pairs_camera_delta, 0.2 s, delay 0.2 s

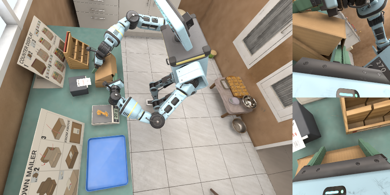R -405 -243 1096, -61 43 67, -15 -89 43, 104. L -223 -162 1043, -9 -81 58, 90 -32 -31, 2. Base. Camera 987, 18 -46 -87

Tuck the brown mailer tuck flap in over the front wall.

R: position x=+0 y=+0 z=+0 grip=+1 | L: position x=+15 y=-12 z=-19 rotation rx=+5.5 ry=+27.5 rz=-13.3 grip=-1
